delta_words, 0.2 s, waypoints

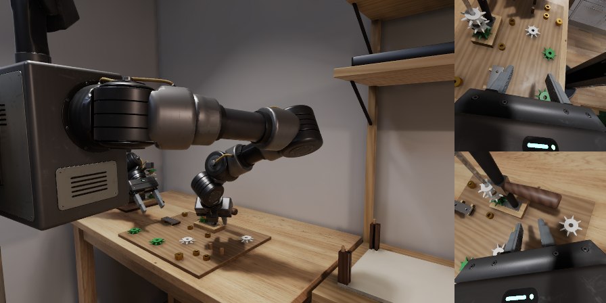R -34 338 953, 12 71 70, 99 0 -17, 32. L -282 317 1052, 53 71 -47, -67 0 -74, 67. Base. Camera 418, 0 11 99, 100 2 0

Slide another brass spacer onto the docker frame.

R left 34 down 23 away 20 cw 2 L left 43 down 22 near 15 tipaway 0 B500500500
